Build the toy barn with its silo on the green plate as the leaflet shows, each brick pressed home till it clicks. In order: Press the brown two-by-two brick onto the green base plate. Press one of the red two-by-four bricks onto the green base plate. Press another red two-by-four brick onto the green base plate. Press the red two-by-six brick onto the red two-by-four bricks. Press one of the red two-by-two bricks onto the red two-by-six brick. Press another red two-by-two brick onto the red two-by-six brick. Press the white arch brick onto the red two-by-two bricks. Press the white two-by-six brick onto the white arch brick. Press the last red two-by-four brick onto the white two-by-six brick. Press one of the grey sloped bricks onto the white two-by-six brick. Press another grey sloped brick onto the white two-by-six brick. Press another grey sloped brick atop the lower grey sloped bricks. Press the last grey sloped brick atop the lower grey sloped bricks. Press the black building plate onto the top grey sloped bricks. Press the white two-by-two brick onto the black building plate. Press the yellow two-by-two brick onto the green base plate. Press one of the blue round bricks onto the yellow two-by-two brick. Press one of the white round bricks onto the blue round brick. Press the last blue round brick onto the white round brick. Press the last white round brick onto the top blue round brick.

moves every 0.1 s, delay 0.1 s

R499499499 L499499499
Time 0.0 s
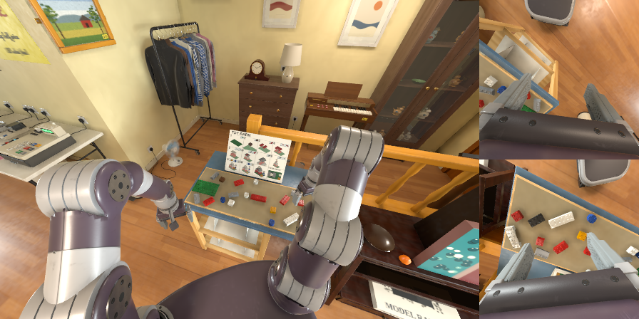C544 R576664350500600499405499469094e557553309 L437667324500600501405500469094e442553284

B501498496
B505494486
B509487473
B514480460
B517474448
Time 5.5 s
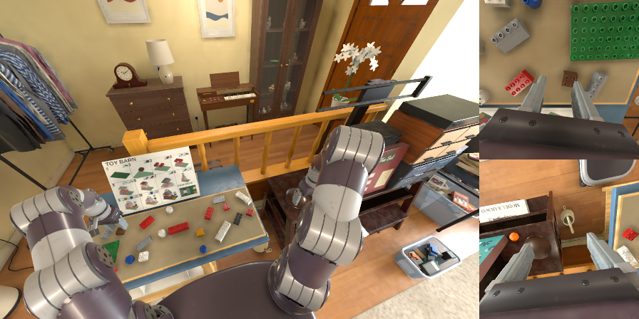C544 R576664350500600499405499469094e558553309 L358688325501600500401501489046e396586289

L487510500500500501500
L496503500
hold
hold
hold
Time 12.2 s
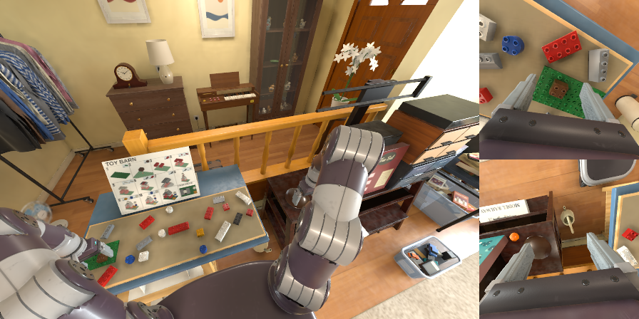C544 R576664350500600499405499469094e558553310 L358688291499600500425499433078e393574272

L517498479500468499500
L517500479500470499500
L516505482500478499500
L513509486499486500500
L508507491499494500500
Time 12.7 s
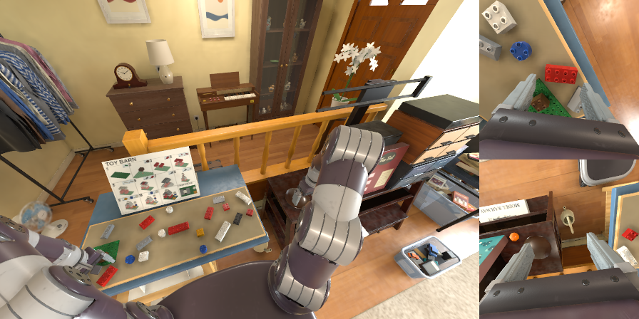C544 R576664351500600499405499469094e557553310 L366690282500600500462500407078e394571268

hold
hold
hold
L499506501500499500500
L498513502500498500500
L499517502
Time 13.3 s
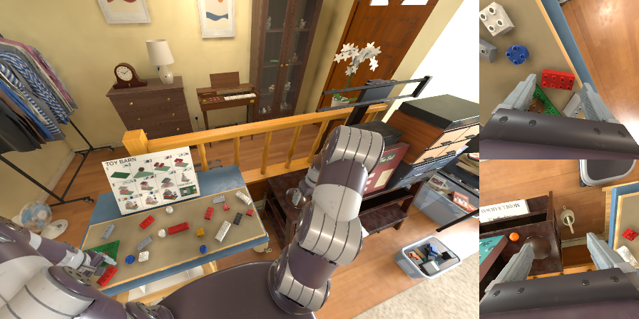C544 R576664351500600499405499469094e557553310 L367693281500600500465500406078e393574268

L500516501
L501512499
L501507499
L500502499
hold
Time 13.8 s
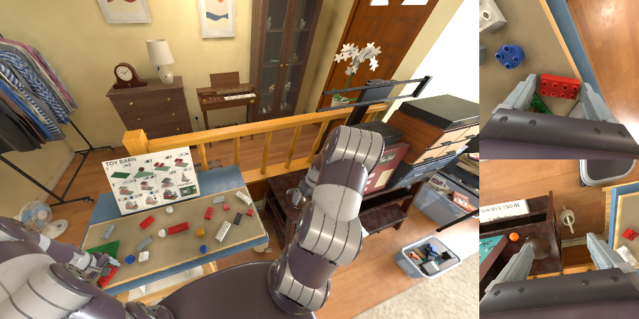C544 R576664350500600499405499469094e558553310 L367699282500600500465500406078e391578270

hold
L500499499500500500460
L501499499500500500460
L501499499501500500460
L501499499501500500490
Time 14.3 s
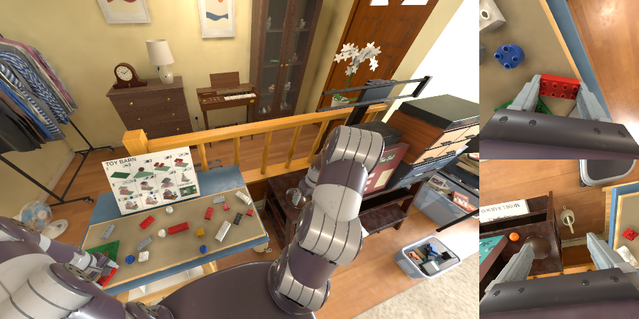C544 R576664351500600499405499469094e558553310 L367699282500600500465500406062e391578269

L500499499500500500490
L500499499500500500490
L500494500
L500483500
L499473505500494500500
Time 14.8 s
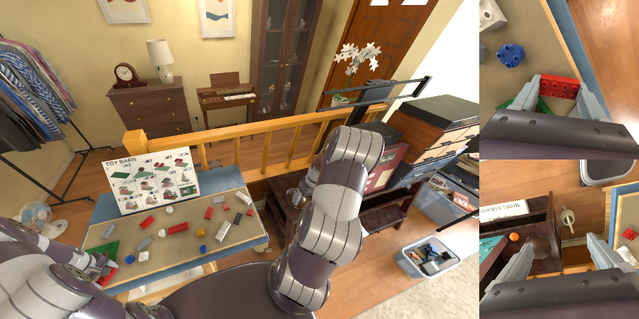C544 R576664351500600499405499469094e558553310 L367697282500600500465500406062e392576269

L496467512500484500500
L494471520499475500500
L491481526500472500500
L490492530500471499500
L489499533500471500500
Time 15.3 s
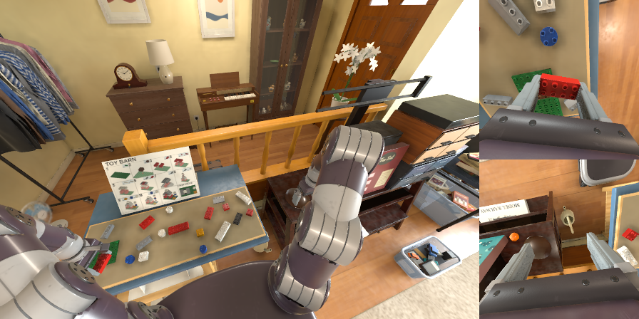C544 R576664351500600499405499469094e557553310 L363685291500600500501500400062e396570271

L490505531500476500500
L492511526501483501500
L494512518501490501500
L497510508
L500505501
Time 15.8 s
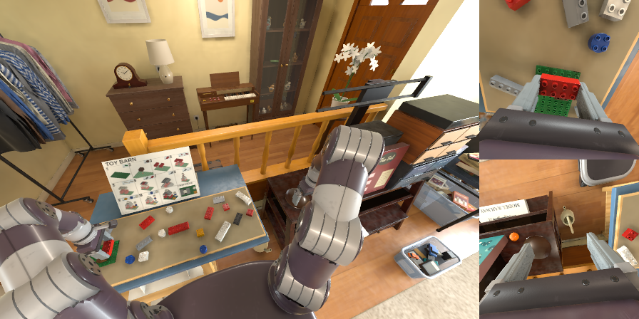C544 R576664350500600499405499469094e558553309 L359690305500600499533499406062e394578279

hold
hold
hold
L500502500
L500506500
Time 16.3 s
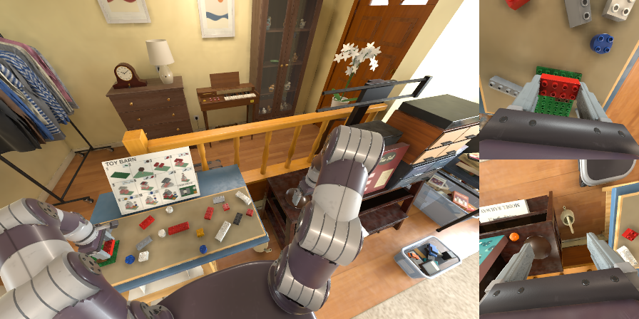C544 R576664350500600499405499469094e558553310 L359690305500600500533500406062e394579280

L501509500
L501510499
L500510499
L499509499
L499507499
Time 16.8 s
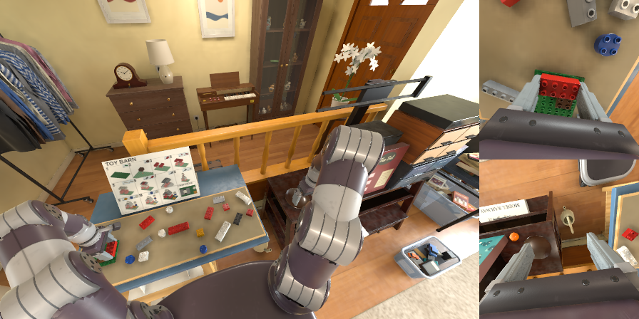C544 R576664350500600499405499469094e558553309 L359695305500600500533500406062e393582280

L500506499
L501507499
L501510499501500500500
L501514499501500499500
L501517499
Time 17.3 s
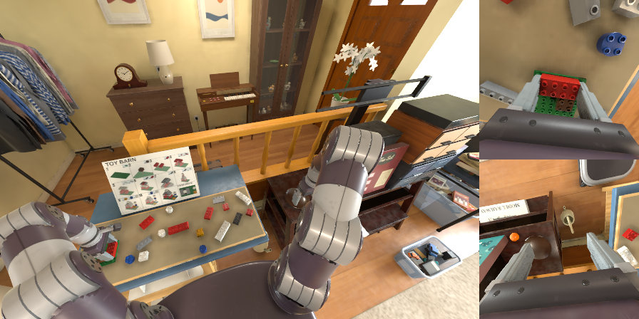C544 R576664351499600499405499469094e557553310 L357697305500600500533500406062e391584281

hold
hold
L501509499
L501504499
L501502499
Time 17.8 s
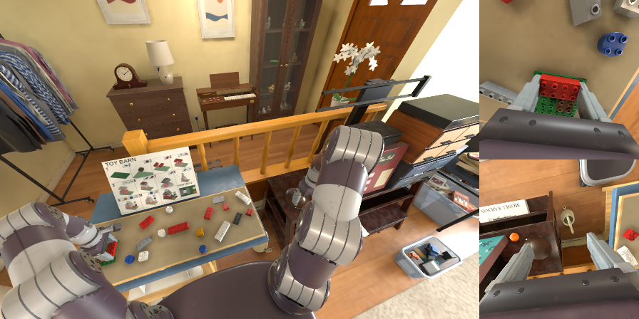C544 R576664351499600499405499469094e557553310 L358697305500600501533501406062e391585281

hold
hold
L501500498
L501498498
hold
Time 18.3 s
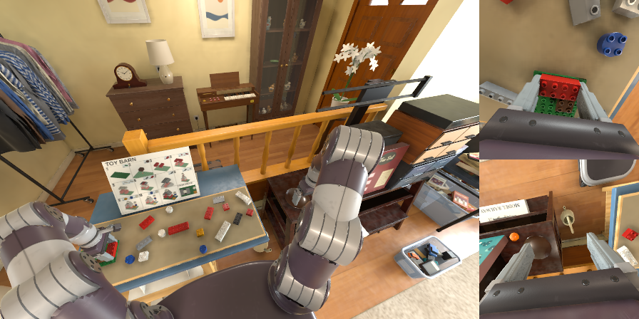C544 R576664351500600499405499469094e557553310 L358697305501600501533500406062e392584281

L500499498
L501501498
L501503499
L501506499
L500510500
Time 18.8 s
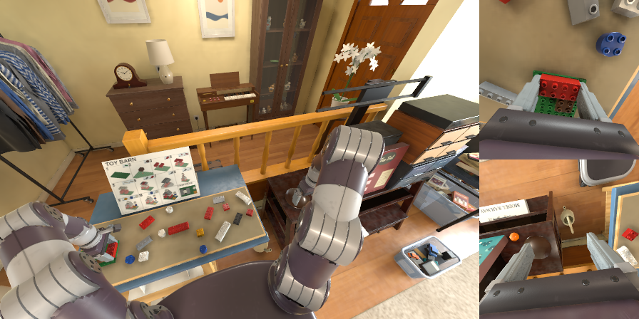C544 R576664351499600499405499469094e557553310 L358698304500600501533500406062e391584281

L500514499
L500515499
L500514499
hold
L500508499
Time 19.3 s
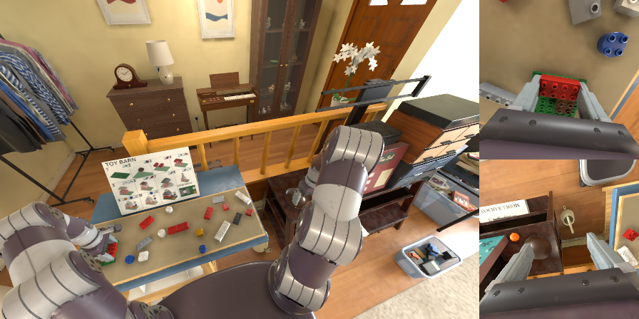C544 R575664351499600499405499469094e556553310 L357698305500600501533501406062e390586282

L500502499
L500501499
hold
L501500499
hold
L501500499500500499516
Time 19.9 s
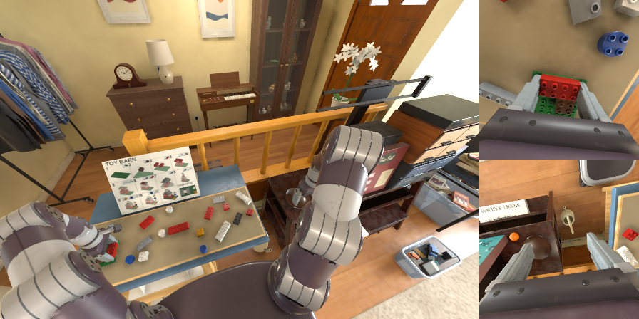C544 R576663351500600499405499469094e557553310 L358698304500600501533501406062e392585281

hold
L500499499
L500495500
L500490500
L501479501500501500500
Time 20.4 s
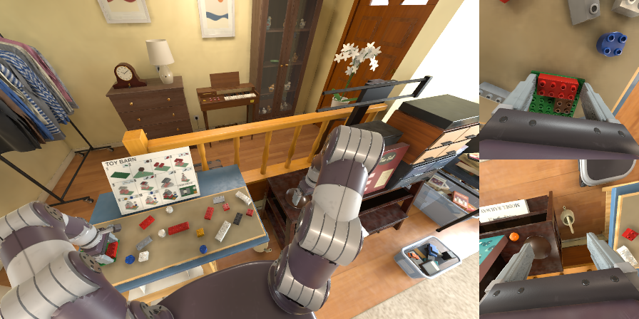C544 R576663350500600499405499469094e558553309 L359697304501600501533500406078e392583280

L504470504500504500500
L511468515500513500500
L519473526500523500500
L523484533500529500500
L525496536500531500500
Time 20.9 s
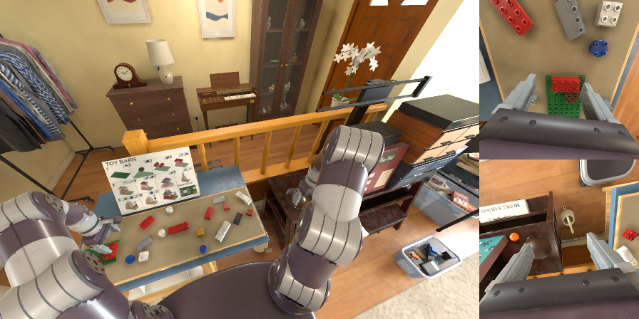C544 R576663350500600499405499469094e558553310 L364684312500600500511500401078e398575282

L524504536500531500500
L524507535500530500500
L525509536501530500500
L526511536501528499500
L521513529501519499500
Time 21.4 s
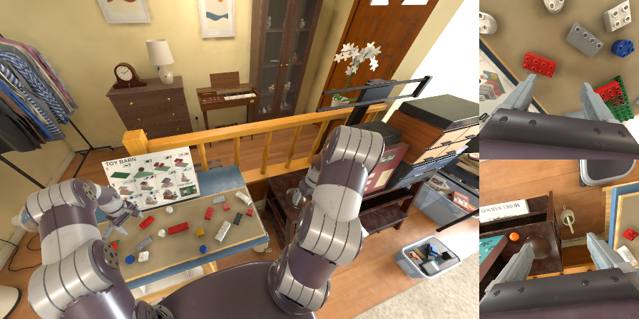C544 R576664350500600499405499469094e557553309 L378687334500600500453500412078e407581295

L514514519501510500500
L507510509501504500500
hold
hold
hold
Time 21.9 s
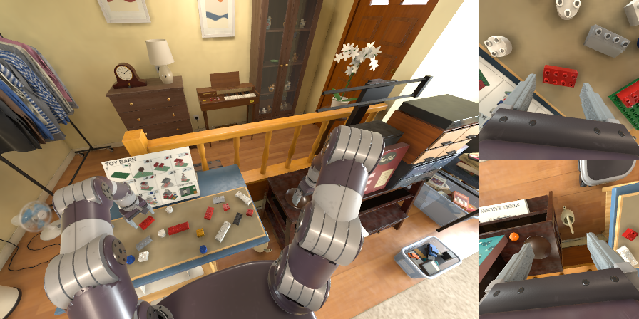C544 R576664350500600499405499469094e558553309 L381691339500600500444500417078e409585299

hold
hold
L500505499
L500511499
L500515499
L500516499
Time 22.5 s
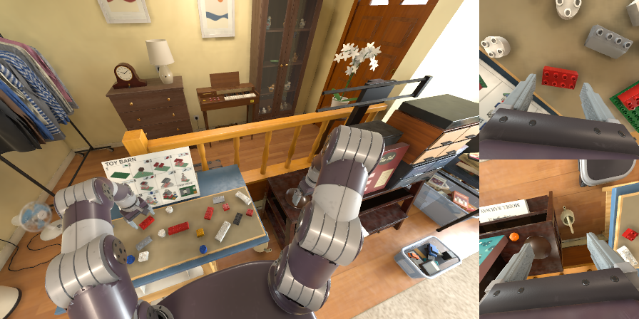C544 R576664350500600499405499469094e557553309 L381694339500600500445500417078e408586299

L500512499
L500507499
hold
hold
hold
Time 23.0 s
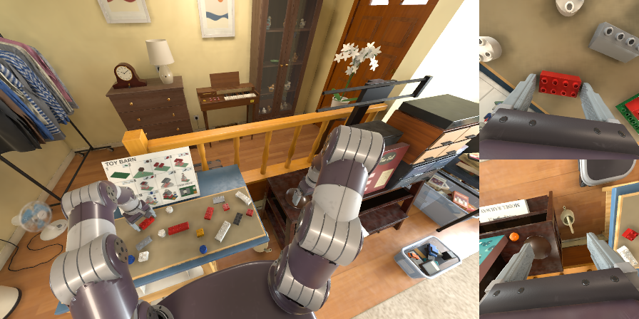C544 R576664350500600499405499469094e558553309 L381699339500600500445500417078e408591300

L500499499500499500460
L500499499500499500460
L500499499500500500460
L500499499500500500490
L500499499500500500490
L500499499500500500490
L498494497
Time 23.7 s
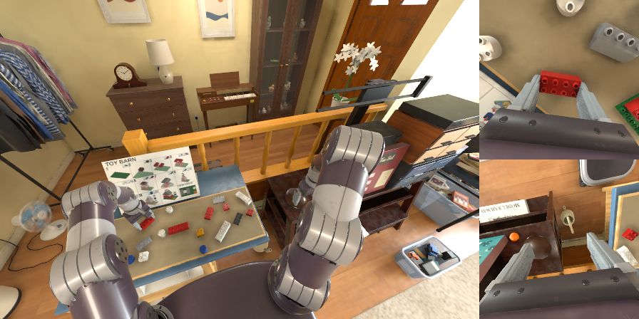C544 R576664350500600499405499469094e558553309 L381699339500600500445500416062e408590300

L494484493500498500500
L485478484500492500500
L473477472500483500500
L464481463500476500500
L460484460499471500500
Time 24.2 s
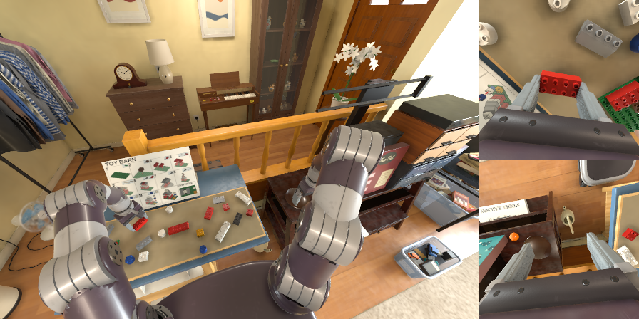C544 R576664350499600499405499469094e557553309 L373691331500600501460501408062e402582292

L460488459499469500500
L459490459499468500500
L459493458499469501500
L458495458499471501500
L463501462499477501500
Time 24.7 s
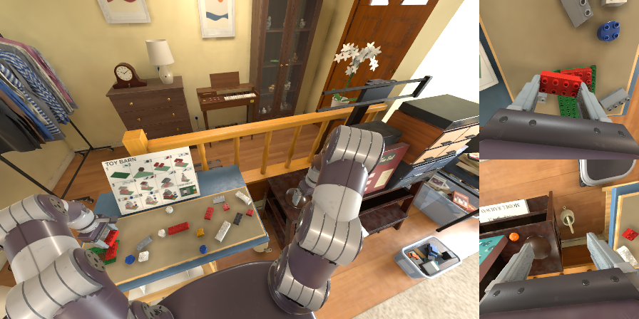C544 R576664350499600499405499469094e558553309 L352686309500600500514500401062e392580279

L472510470499485500500
L482513481500492501500
L492510491500496501500
L498505497
hold
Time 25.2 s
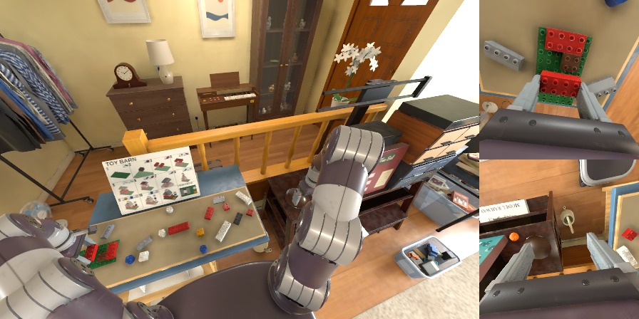C544 R576664350500600499405499469094e558553310 L342690298500600500533500406062e387585274

hold
L501499500
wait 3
L500501500
L499504500
L499508500
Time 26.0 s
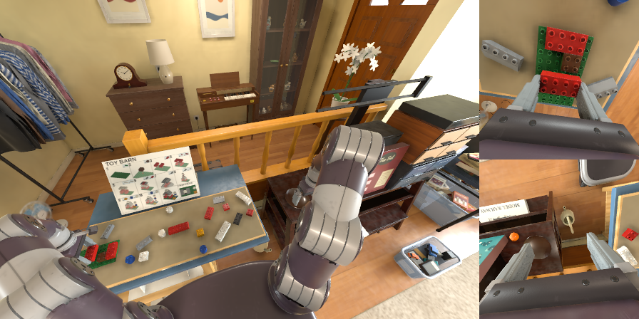C544 R576664350500600499405499469094e558553310 L342691299500600500533500406062e386586275

L500510500
L502510500
L502508500
L502507499
L501506499
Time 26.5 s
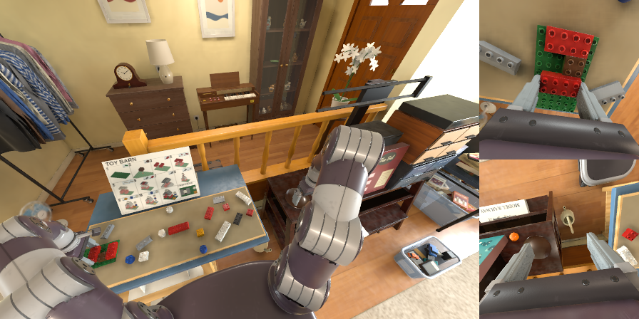C544 R576664350500600499405499469094e558553310 L342696299500600500533500406062e385589275

L500507499
L500510499501500500500
L500513499
L500516499
hold
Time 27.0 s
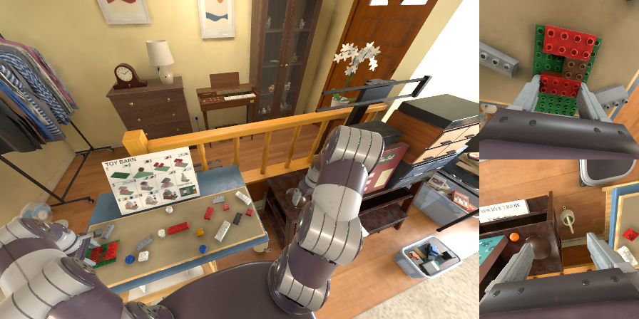C544 R576664351499600499405499469094e556553310 L341698300500600501534501406062e383592276

L500513499
L501507499
L501501499
L501500499
hold
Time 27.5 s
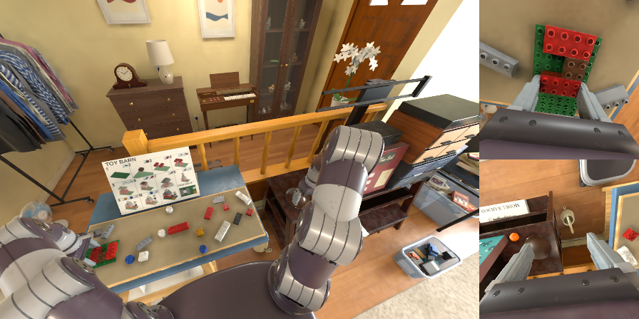C544 R576664351500600499405499469094e558553310 L342698299500600501534501406062e385591275

hold
L501499499500500499532
L501498499
L500494499
L502490500500501500500
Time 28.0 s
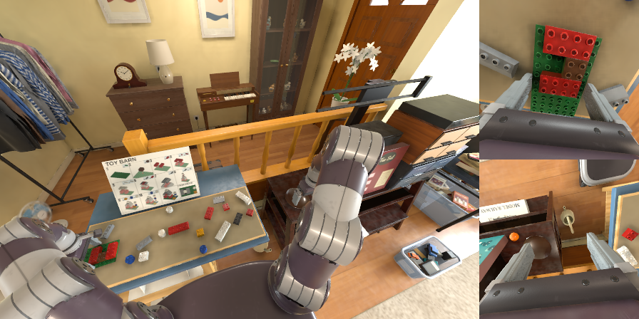C544 R576663350500600499405499469094e558553310 L342698299500600501534501406094e385591275

L511483503500504500500
L524478508500508500500
L541481514500517500500
L554488520500525500500
L561494521500531500500
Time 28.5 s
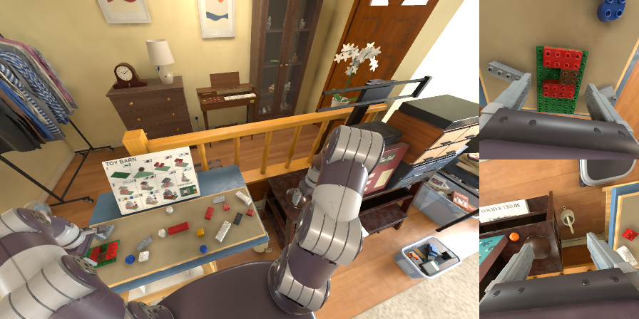C544 R576663350500600499405499469094e558553310 L354690304500600501516501401094e394579279

Re500501500 L561497521500534499500e529482520
L559498521500536499500
L557498520500536499500
L557498520500535499500
L557498520500535499500
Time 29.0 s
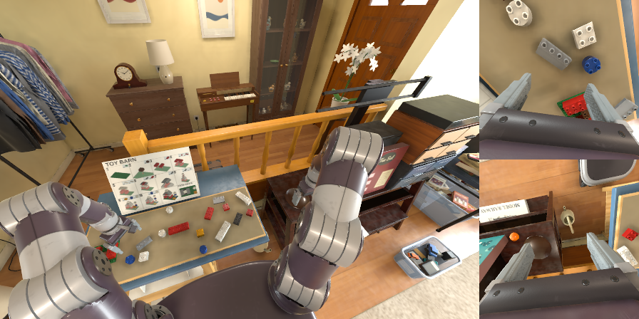C544 R576664350500600499405499469094e557553309 L381689314500600500462500407094e406573287

L558498520500535499500
L559498521500535499500
L560499522501533499500
L558501521501528499500
L546507516500519499500
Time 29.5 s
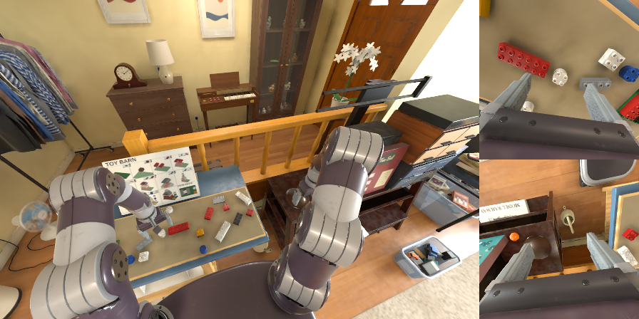C544 R576664350500600499405499469094e557553309 L414688328499600500413499451094e428570297

L532511511500511499500
L516509505500505499500
L506503501
hold
hold
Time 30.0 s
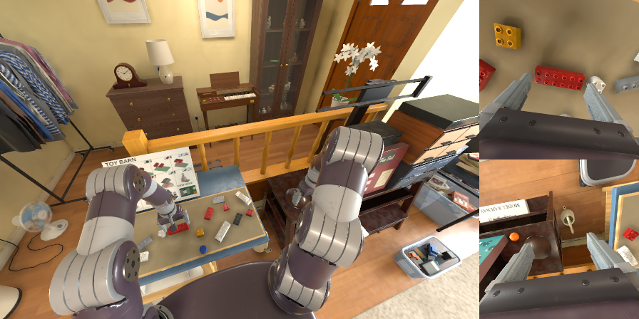C544 R576664350500600499405499469094e557553309 L425691332500600499407499464094e434573300

hold
hold
L499500499
hold
hold
L499499499
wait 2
L499505499
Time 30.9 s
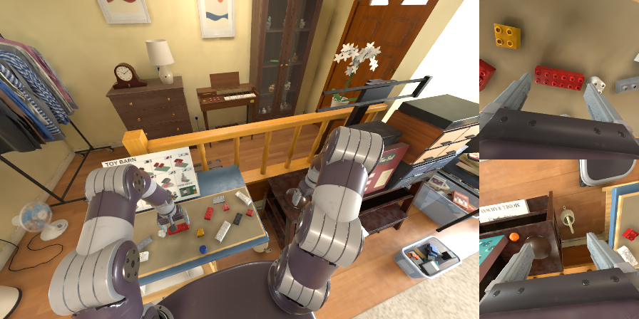C544 R576664350499600499405499469094e557553309 L425692332500600500407500464094e433573301

L499510500500501500500
L499511500
L500508500
L500505499
L500503498
